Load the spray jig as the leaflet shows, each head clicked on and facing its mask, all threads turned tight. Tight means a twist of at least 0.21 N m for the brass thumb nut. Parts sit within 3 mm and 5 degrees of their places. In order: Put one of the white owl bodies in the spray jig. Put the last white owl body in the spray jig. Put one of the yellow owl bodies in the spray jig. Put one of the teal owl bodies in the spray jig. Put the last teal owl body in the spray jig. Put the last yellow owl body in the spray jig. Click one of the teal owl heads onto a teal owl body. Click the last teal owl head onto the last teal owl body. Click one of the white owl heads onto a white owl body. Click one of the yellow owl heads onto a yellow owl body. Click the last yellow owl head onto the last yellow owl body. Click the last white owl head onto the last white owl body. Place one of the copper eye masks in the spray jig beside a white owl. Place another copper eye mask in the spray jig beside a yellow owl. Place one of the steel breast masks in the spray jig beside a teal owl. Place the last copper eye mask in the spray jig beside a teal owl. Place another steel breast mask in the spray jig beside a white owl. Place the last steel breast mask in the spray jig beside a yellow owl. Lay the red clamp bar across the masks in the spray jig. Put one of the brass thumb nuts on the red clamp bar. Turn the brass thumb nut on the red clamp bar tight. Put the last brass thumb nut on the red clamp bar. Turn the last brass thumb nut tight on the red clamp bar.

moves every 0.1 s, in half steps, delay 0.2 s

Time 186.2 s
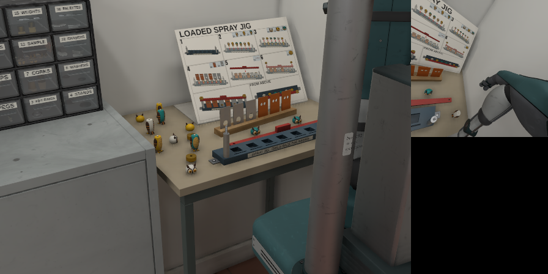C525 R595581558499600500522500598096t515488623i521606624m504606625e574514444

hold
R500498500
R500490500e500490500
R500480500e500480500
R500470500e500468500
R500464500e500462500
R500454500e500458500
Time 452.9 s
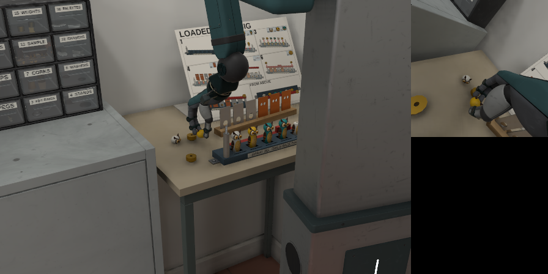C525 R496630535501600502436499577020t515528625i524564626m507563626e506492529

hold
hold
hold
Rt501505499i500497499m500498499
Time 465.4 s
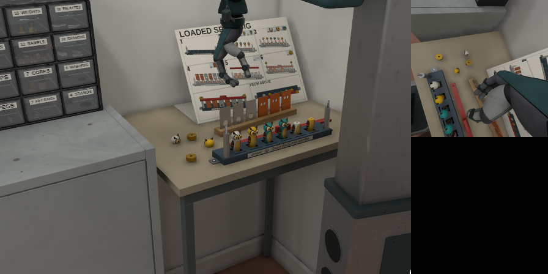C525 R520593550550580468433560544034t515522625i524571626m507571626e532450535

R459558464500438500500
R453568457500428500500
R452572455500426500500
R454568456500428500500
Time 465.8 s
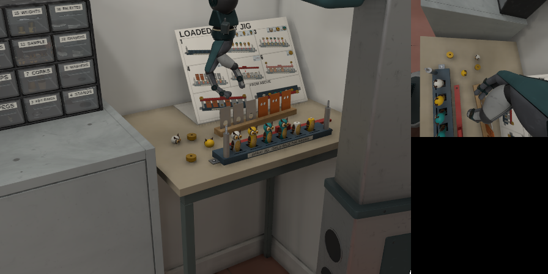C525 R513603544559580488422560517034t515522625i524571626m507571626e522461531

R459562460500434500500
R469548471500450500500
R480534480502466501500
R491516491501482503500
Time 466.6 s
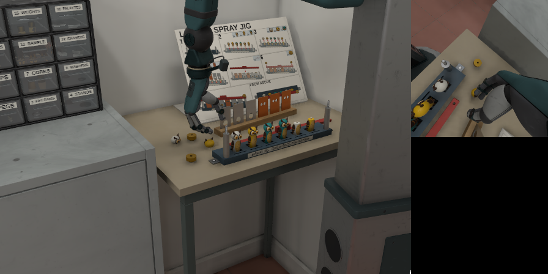C525 R502620535555580524427560468034t515522625i524571626m507571626e512475522

R500514500
R502528501
R502532501
R500526500500504500500
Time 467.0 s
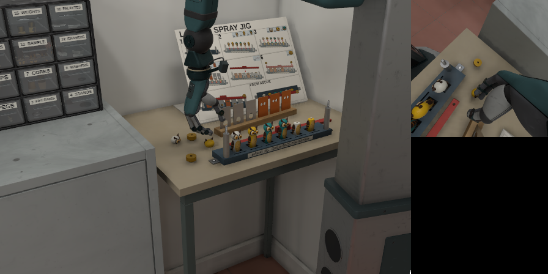C525 R502623535556580523427560469034t515522625i524571626m507571626e511478522

R501514498500530500500
R502504496500560500500
R502502496500578500500m500501500
R502502496500582500500i501503500
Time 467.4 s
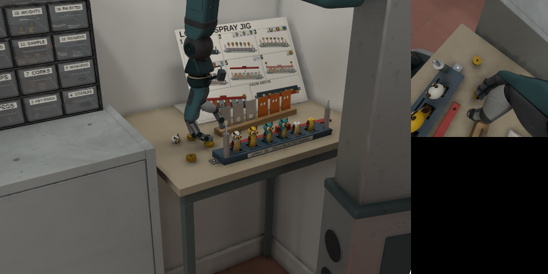C525 R502626535558580515423560479032t515522625i523569625m507570625e512481522

R502502496500580500500i501504500m500502500
R502502496500578500500
R500502496500578500500i500505501
R498502495500580500500
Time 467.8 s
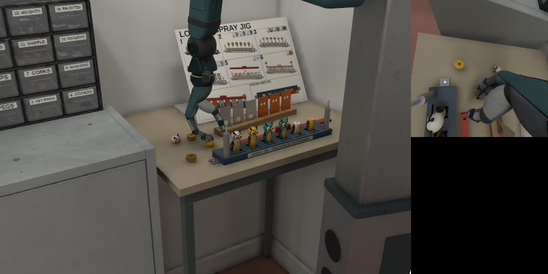C525 R502626532556580478426560529032t515522625i524569625m506570625e514481525

R498502495500584500500i500505501m500502501
R497502497500588500500i500506501
R499502497500590500500m500502501
R497502497500592500500i500507501
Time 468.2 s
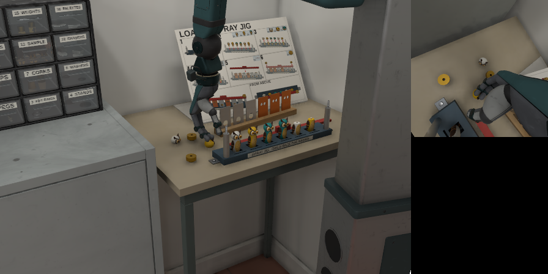C525 R501626531534580450455560566032t515522625i524569625m506571625e515481527

R497502497500592500500
R496502498500592500500i501507501
R496502500500592500500m501502501
R496502500500592500500i501507501
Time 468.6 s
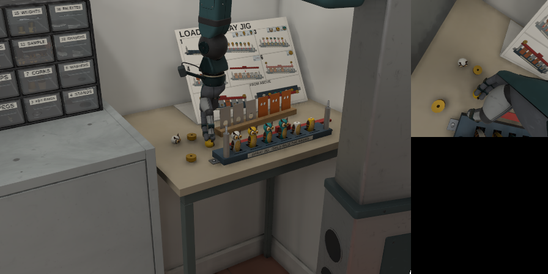C525 R499626530502580440497560580033t515522625i523570625m506571625e516480527

R496502500500584500500
R496500498500570500500i500508501
R497488501501536503500
R499476502504498506500
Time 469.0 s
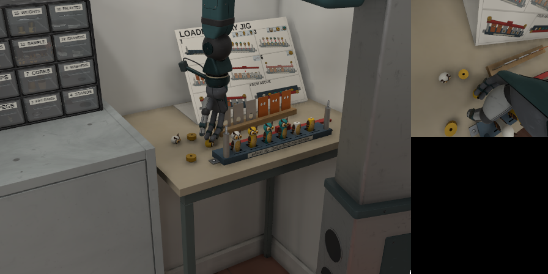C525 R497625530464580452547560564034t515522625i524571625m506572625e515479527

R500476504512456512500i500502501m500499500
R500482504521426516500i500495500
R500492504528414515500
R498498504534412513500i500495499
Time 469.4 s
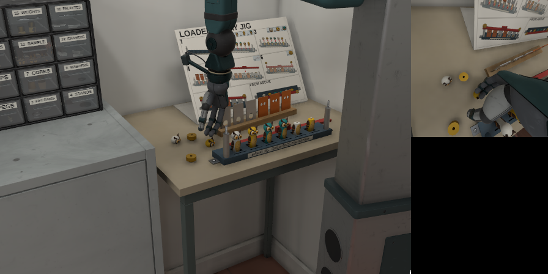C525 R497621531470582451526557578037t515522625i524576626m507572626e516475527

R499504502537412510500
R498506499541412507500m500499500
R499508497542414503500
R500510496546416501500
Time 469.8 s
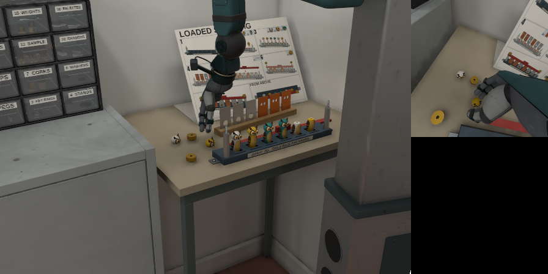C525 R498622532493592461467534588034t515522625i524571625m507572626e516476527

R501510494549418498500
R501510494552422497500
R502508496550430496500
R502510495544442495500
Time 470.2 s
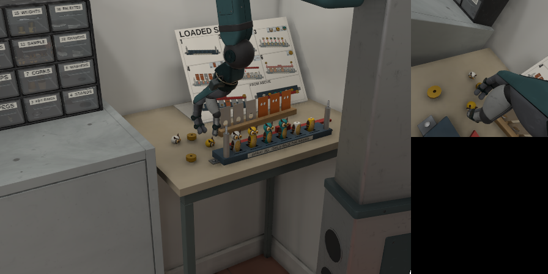C525 R498624533507600496421508561034t515522625i524571625m507571626e514481525

R502506496526466496500
R501502498510488498500
hold
R501500498500500500500
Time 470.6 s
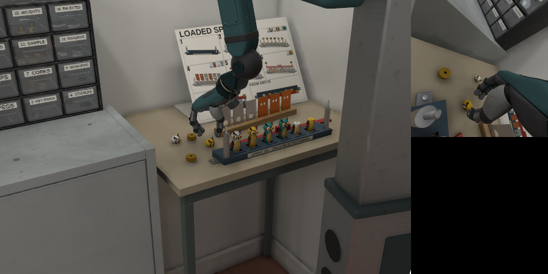C525 R499625533508598519408500538034t515522625i524571625m507571626e513485524

R500502500499502502500
R501508503491516505500
R502516505483528510500
R504522506483530510500
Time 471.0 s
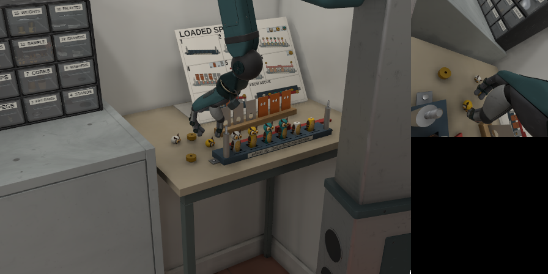C525 R498626533507598516409500542034t515522625i524571625m507571626e513486524

R502526505485524509500
R501524503491514505500
R502522501
R502512501
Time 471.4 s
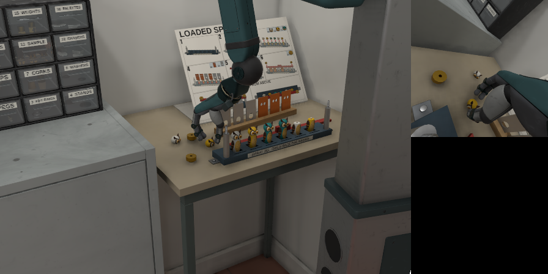C525 R499631534503600505418500557034t515522625i524571625m507571626e514491525

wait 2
R500500500
Rt500506500i500495500m500494500
hold
Rt500506500i500495500m500494500
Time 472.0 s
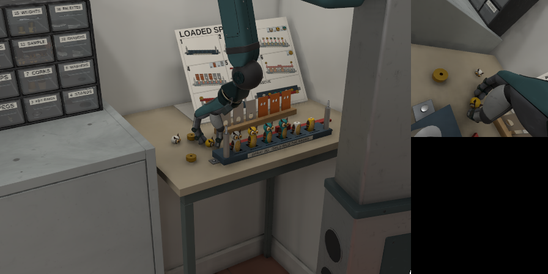C525 R499633534503600505418500557032t515523625i524570625m507570626e515492525

Rt500505500i500495500m500494500
Rt500502500i500495500m500496500
Rt500500499i500495500m500499499
Rt500503499i500499500m500497499
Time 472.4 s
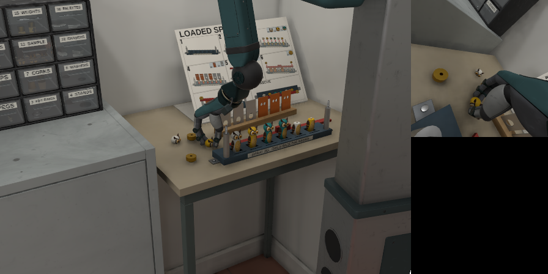C525 R499633534503600505418500557021t516528625i524564626m507564626e515492525

hold
hold
hold
hold
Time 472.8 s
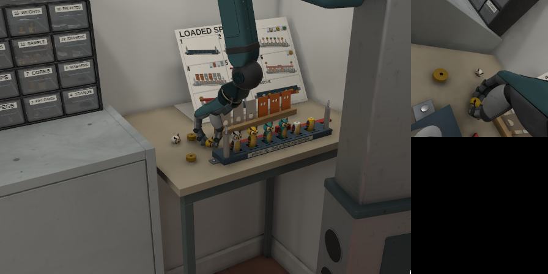C525 R499633534503600505418500557021t516528625i524563626m507563626e515492525

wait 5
R500500500501498498500
R498500499509486495500
R499500497515474491500
R500500496519470491500
R500500496517472490500
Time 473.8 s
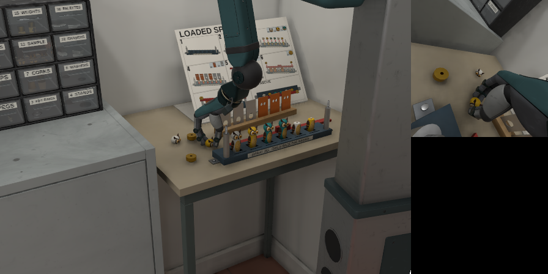C525 R499633534505599509414500551021t516528625i524563626m507563626e514492524

R499502497511482494500
hold
hold
Rt500505499
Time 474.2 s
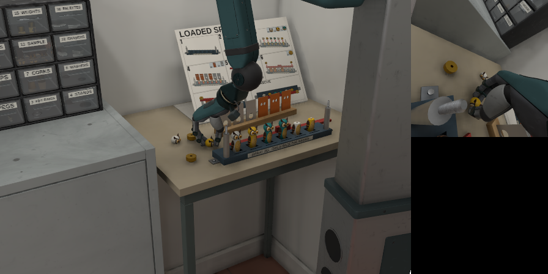C525 R499633534508598520407500537020t516528625i524563626m507563626e513493523

Rt501511498i499497499m499495498
Rt501517495i499493497m499492496
Rt501521494i498491497m499490495
R500500500m500490496
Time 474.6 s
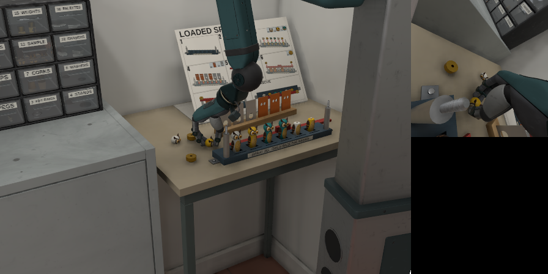C525 R499633534508598521407500537019t516529625i524563625m506563626e513493523

Rt501514496i499495498m500493497
hold
hold
Rt500513496
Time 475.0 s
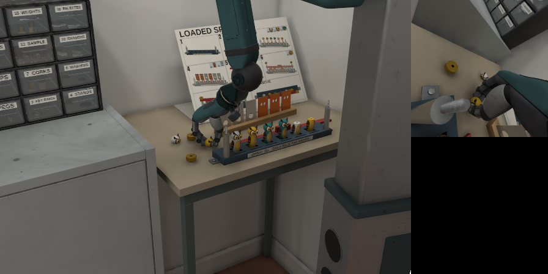C525 R499633534508598520407500537018t516530625i524563625m506563626e513493523

hold
R502500501
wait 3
Rt500507499i500497500m500496499
Rt500500501i500499500m500499500
Rt500498500i500502500m500502500
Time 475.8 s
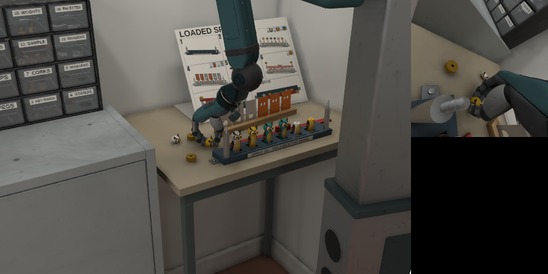C525 R499633534508598520407500537018t516530624i524563625m506563625e513493523

Rt500496500i500505500m500504500
Rt500494499i500508500m500508499
Ri500507500m500507499
Rt500497499i500506500
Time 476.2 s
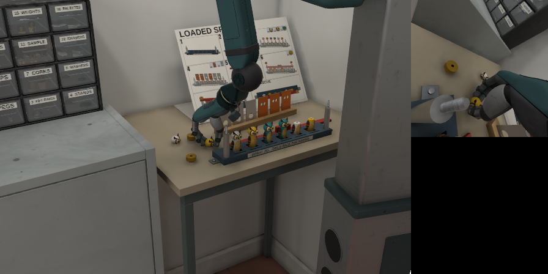C525 R499633534508598520407500537023t516527625i524565625m506565626e513493523

Rm500501500
Ri500501500
hold
hold
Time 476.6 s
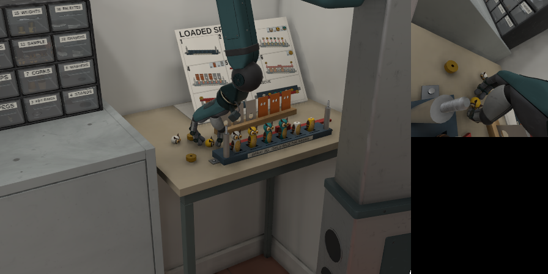C525 R499633534508598520407500537034t516522624i524572625m506571625e513493523

hold
Rt500504500i500496500m500496500
hold
Rm500495500
Rt499503500i500496500m500495500
hold
Rt500502500i500496500m500495500
Rt500500501i500496500m500500501
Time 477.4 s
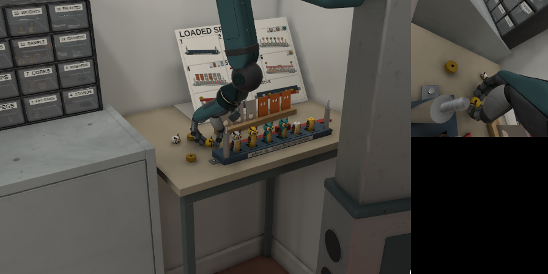C525 R499633534508598520407500537024t515527624i524568625m506565625e513493523

Rt500498500m500501500
Ri500496500
Rt500499500i500496500
Ri500496500
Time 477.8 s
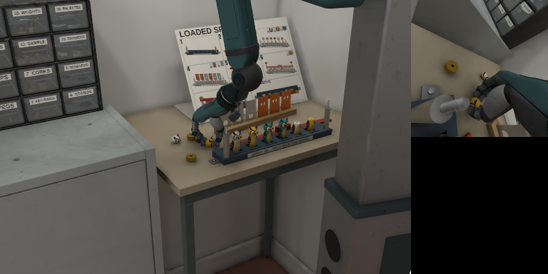C525 R499633534508598520407500537023t515526624i524563625m506565626e513493523

Ri500496500
Rt501505499i499499500m500498499
Rt501513497i499497499m500494498
Rt502519495i498494497m500492497
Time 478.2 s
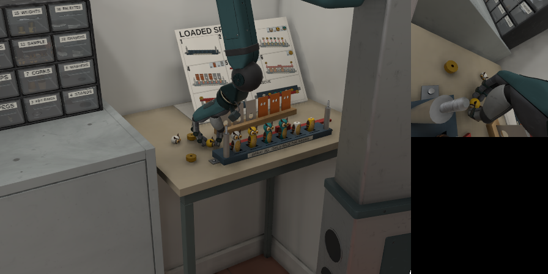C525 R499633534508598520407500537023t515525625i524560625m506565625e513493523

Rt502518495i499492497m499493497
Ri498490496m499492497
hold
Ri498490497
